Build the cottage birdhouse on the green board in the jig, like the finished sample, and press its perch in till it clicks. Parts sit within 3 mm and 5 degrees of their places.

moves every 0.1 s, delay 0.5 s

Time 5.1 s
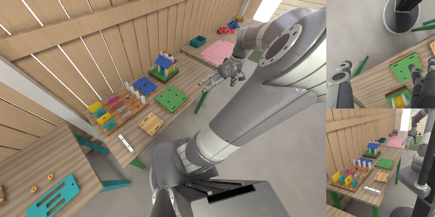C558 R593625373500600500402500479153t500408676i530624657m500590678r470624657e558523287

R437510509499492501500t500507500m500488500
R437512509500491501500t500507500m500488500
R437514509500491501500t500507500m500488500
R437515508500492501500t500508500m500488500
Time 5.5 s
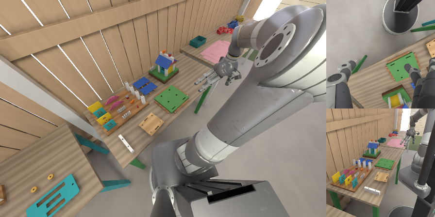C558 R581623375500600500403500474131t500421676i530625657m500575678r470625657e553522286

R438515509500492502500t500508499m500488500e508505519
R438515509500492502500t500509500m500488500
R439516509500492502500t500509500m500488500
R437517509500492502500t500510500m500488500
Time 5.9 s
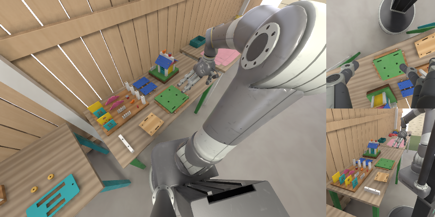C558 R554628379499600498407499462108t500429676i530625657m500560678r470625657e550522289

R437518509500492501500t500510500m500488500
R439518509500492501500t500510500m500495500
R439519509500492502500t500511500m500495500
R440520509500492502500t500511500m500496500
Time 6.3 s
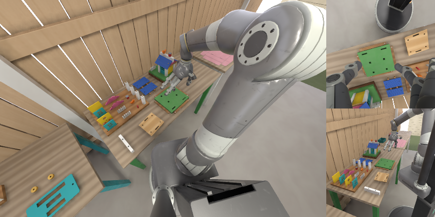C558 R526635382498600497413497451085t500438676i530625657m500546678r470625657e552525300

R440521509500492502500t500512500
R441523509501492502500t500512500
R446524508501493502500t500504499i500499501m500494499r500499501
R458523506501494502500t500512497i500494505m500480494r500494505
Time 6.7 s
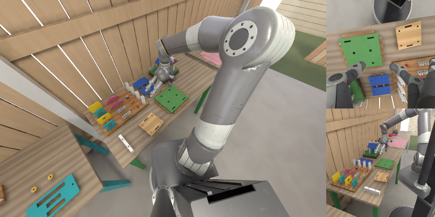C558 R501642385498600496418496442064t500448676i530625657m500535678r470625657e551530313

R472521505501496501500t500504499i500499500m500496499r500499500e487520520
R488516503t500512498i500496503m500489497r500496503e495513512
R498510502t500499501i500504497m500512503r500504497
R501506500
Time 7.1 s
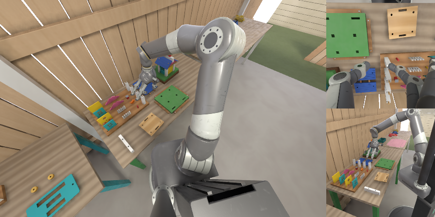C558 R472653389496600495427494432046t500462676i530625657m500531678r470625657e539543334

R501504500
Rt500498501
hold
hold
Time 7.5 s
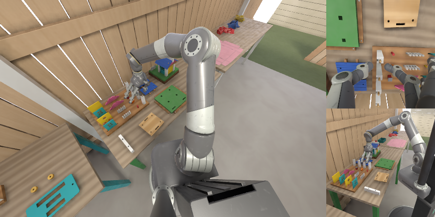C558 R461661390496600495430494429025t500470674i530621660m500519675r470621659e534549340

R500500500
R500502500
R500507499
R501512498t500505500m500496500
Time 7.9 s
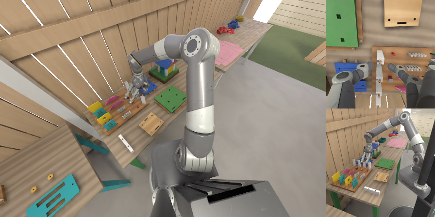C558 R461663390496600495430494428041t500467676i530625657m500530678r470625657e535549340

R501519499t500512500m500489500
R501522500t500512500m500488500
R500518500t500504499i500499501m500495499r500499501
R500511499t500513495i500496503m500481493r500496503
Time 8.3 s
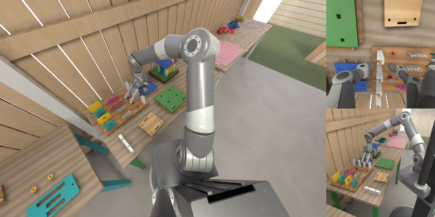C558 R461663390495600495430494428041t500467676i530625657m500531678r470625657e534549341

Rt500523490i500493506m500467484r500493506
Rt500528487i500493506m500460478r500493506
R500501500t500527488i500492506m500461479r500492506
Ri500492506r500492506
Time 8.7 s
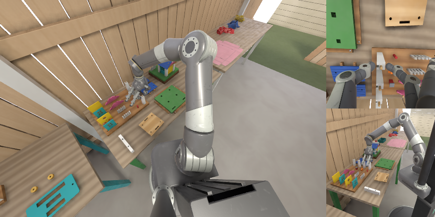C558 R461672390496600495430494429022t500476676i530625657m500521678r470625657e534553344

R500499500i500492506r500492506
R500494500i500492505r500492505
R501486501500501500500i500493505r500493505
R506480503500506500500
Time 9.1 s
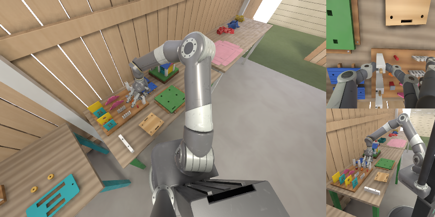C558 R461673390495600496430494428017t500479675i530618663m500519677r470618663e533553344

R511479506500513500500i500496502r500496502
R519481509500521499500i500501499r500501499
R524484512500527499500
R526488513500531499500i500498501r500498501
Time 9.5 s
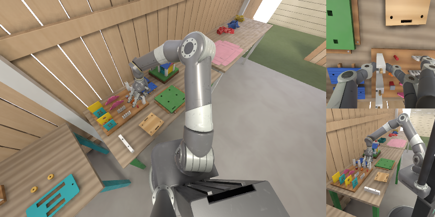C558 R461672390496600495430494429017t500479675i530608670m500519677r470608670e534552343

R527491514500532499500
R527493514500531499500
R527494514500531499500i500497501r500497501
R527496514501531500500
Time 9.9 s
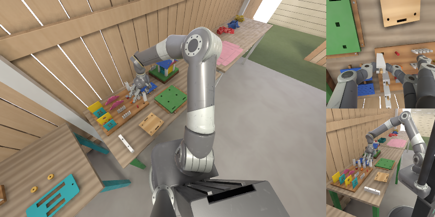C558 R467663393495600497415494448017t500479675i530605672m500519677r470605672e537546337

R527497514501531500500i500497501r500497501
R527499514500531500500i500496502r500496502e507497497
R527501514500531501500i500495502r500495502
R526506513501529501500
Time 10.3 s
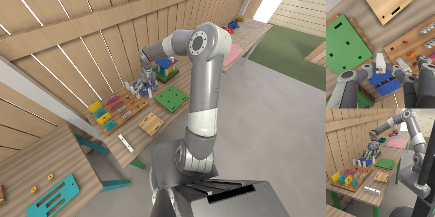C558 R479659399496600499400495494017t500479675i530602673m500519677r470602673e539542333

R522509511501526500500
R514515507501517500500
R508519504500509500500
R503516501
